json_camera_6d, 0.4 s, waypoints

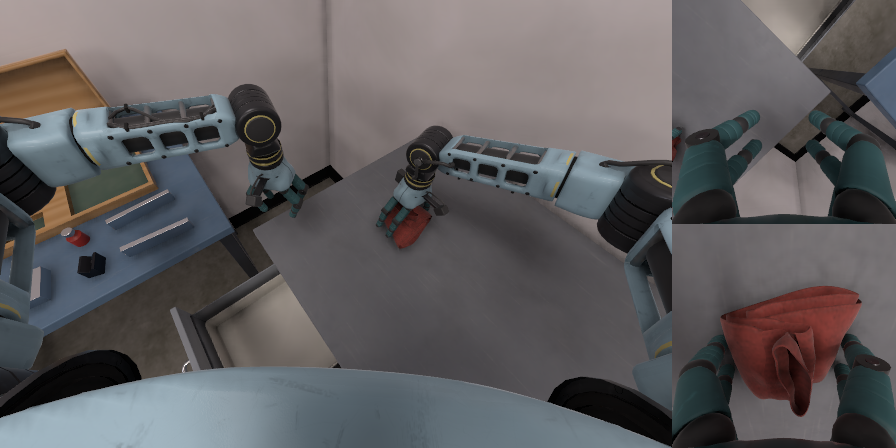R 176 -24 679, 0 53 85, -81 50 -31, 112, tips 19 -66 131, 19 66 131, -19 66 131, -19 -66 131. L -122 -46 579, 0 52 85, -97 -20 12, 50, tips 19 33 131, 19 -33 131, -19 -33 131, -19 34 131. Base. Head 3 58. Camera 786, 0 -52 -85
{"right": {"position": [0.176, -0.024, 0.679], "rotation": [0.592, 0.686, -0.423, -0.806, 0.503, -0.312], "gripper": 0.112, "thumb": [0.019, -0.066, 0.131], "index": [0.019, 0.066, 0.131], "middle": [-0.019, 0.066, 0.131], "ring": [-0.019, -0.066, 0.131]}, "left": {"position": [-0.122, -0.046, 0.579], "rotation": [-0.230, 0.830, -0.507, -0.973, -0.196, 0.121], "gripper": 0.050, "thumb": [0.019, 0.033, 0.131], "index": [0.019, -0.033, 0.131], "middle": [-0.019, -0.033, 0.131], "ring": [-0.019, 0.034, 0.131]}, "base": [0.000, 0.000, 0.000], "head": [0.050, 1.019]}

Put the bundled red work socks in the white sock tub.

{"right": {"position": [0.176, -0.022, 0.682], "rotation": [0.592, 0.686, -0.422, -0.806, 0.504, -0.312], "gripper": 0.110, "thumb": [0.019, -0.059, 0.131], "index": [0.019, 0.060, 0.131], "middle": [-0.019, 0.060, 0.131], "ring": [-0.019, -0.060, 0.131]}, "left": {"position": [-0.122, -0.046, 0.579], "rotation": [-0.231, 0.830, -0.507, -0.973, -0.196, 0.122], "gripper": 0.050, "thumb": [0.019, 0.034, 0.131], "index": [0.019, -0.033, 0.131], "middle": [-0.019, -0.034, 0.131], "ring": [-0.019, 0.033, 0.131]}, "base": [0.000, 0.000, 0.000], "head": [0.050, 1.017]}
